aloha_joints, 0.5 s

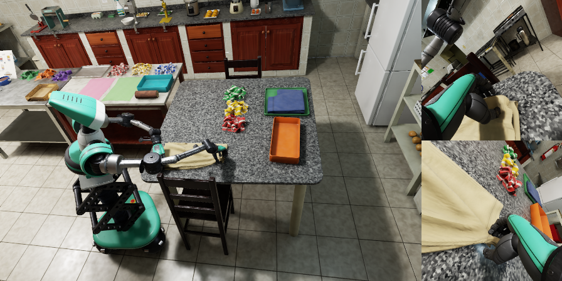R joints 95 35 -89 37 105 -54 -49, 730 -330 812, 5 -18 -98, 74 67 -9, 34, tips 15 23 125, 21 72 126, 4 71 126, -13 71 122, -27 74 109. L joints 67 21 -72 101 95 -53 -46, 372 -156 815, -9 -33 -94, 27 90 -34, 33, tips 15 -23 124, 21 -71 125, 4 -71 125, -12 -72 121, -27 -73 110. Torso joints 176. Base. Camera 273 -1462 2109, 26 69 -68, 88 -45 -13
[1.168, 0.373, -1.265, 1.755, 1.660, -0.919, -0.799, 0.34, 0.015, -0.023, 0.124, 0.021, -0.071, 0.125, 0.004, -0.071, 0.125, -0.012, -0.072, 0.121, -0.027, -0.073, 0.110, 1.654, 0.602, -1.548, 0.654, 1.837, -0.939, -0.860, 0.35, 0.015, 0.023, 0.125, 0.021, 0.072, 0.126, 0.004, 0.071, 0.126, -0.013, 0.071, 0.122, -0.027, 0.074, 0.109, 0.176, 0.000, 0.000, 0.000]

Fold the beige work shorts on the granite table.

[1.229, 0.363, -1.240, 1.809, 1.645, -0.943, -0.678, 0.35, 0.015, -0.022, 0.124, 0.021, -0.072, 0.125, 0.004, -0.072, 0.125, -0.012, -0.073, 0.121, -0.027, -0.074, 0.110, 1.746, 0.650, -1.611, 0.724, 1.867, -0.983, -0.818, 0.36, 0.015, 0.022, 0.125, 0.021, 0.072, 0.125, 0.004, 0.072, 0.126, -0.013, 0.073, 0.122, -0.027, 0.075, 0.109, 0.176, 0.000, 0.000, 0.000]
